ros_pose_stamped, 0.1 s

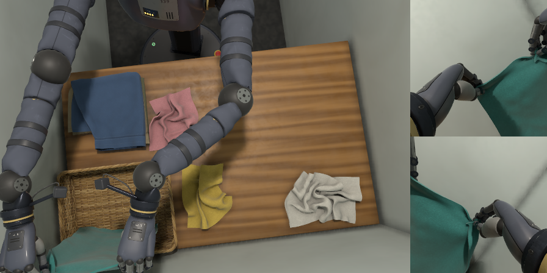R 889 -116 442, 70 24 -67, 64 22 74, 0, tips 20 49 121, 24 61 127, 6 55 127, -12 48 121, -28 51 109. L 839 74 444, 74 -8 -66, -67 -5 -74, 0, tips 17 -40 125, 22 -54 127, 4 -47 126, -13 -47 121, -28 -49 109. Base. Camera 579 216 1169, -9 -1 -100, -15 99 0
right_pose: {position: {x: 0.8892, y: -0.1163, z: 0.4417}, orientation: {x: 0.530, y: 0.746, z: 0.328, w: 0.235}}
right_gripper: {position: 0.0000}
right_thumb: {thumb_x: 0.0199, thumb_y: 0.0489, thumb_z: 0.1207}
right_index: {index_x: 0.0239, index_y: 0.0614, index_z: 0.1271}
right_middle: {middle_x: 0.0059, middle_y: 0.0550, middle_z: 0.1265}
right_ring: {ring_x: -0.0121, ring_y: 0.0485, ring_z: 0.1211}
right_little: {little_x: -0.0279, little_y: 0.0507, little_z: 0.1088}
left_pose: {position: {x: 0.8394, y: 0.0740, z: 0.4442}, orientation: {x: -0.652, y: 0.638, z: -0.321, w: 0.256}}
left_gripper: {position: 0.0000}
left_thumb: {thumb_x: 0.0165, thumb_y: -0.0401, thumb_z: 0.1251}
left_index: {index_x: 0.0218, index_y: -0.0541, index_z: 0.1267}
left_middle: {middle_x: 0.0044, middle_y: -0.0473, middle_z: 0.1255}
left_ring: {ring_x: -0.0129, ring_y: -0.0474, ring_z: 0.1212}
left_little: {little_x: -0.0279, little_y: -0.0486, little_z: 0.1088}
base: {forward: 0.0000, left: 0.0000, turn_left: 0.000}

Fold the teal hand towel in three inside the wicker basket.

right_pose: {position: {x: 0.8896, y: -0.1179, z: 0.4426}, orientation: {x: 0.531, y: 0.745, z: 0.328, w: 0.236}}
right_thumb: {thumb_x: 0.0211, thumb_y: 0.0796, thumb_z: 0.0997}
right_index: {index_x: 0.0189, index_y: 0.0308, index_z: 0.1124}
right_middle: {middle_x: 0.0052, middle_y: 0.0412, middle_z: 0.1188}
left_pose: {position: {x: 0.8394, y: 0.0762, z: 0.4437}, orientation: {x: -0.653, y: 0.637, z: -0.320, w: 0.255}}
left_gripper: {position: 0.0004}
left_thumb: {thumb_x: 0.0215, thumb_y: -0.0866, thumb_z: 0.0961}
left_index: {index_x: 0.0179, index_y: -0.0247, index_z: 0.1114}
left_middle: {middle_x: 0.0060, middle_y: -0.0336, middle_z: 0.1173}
left_ring: {ring_x: -0.0129, ring_y: -0.0472, ring_z: 0.1211}
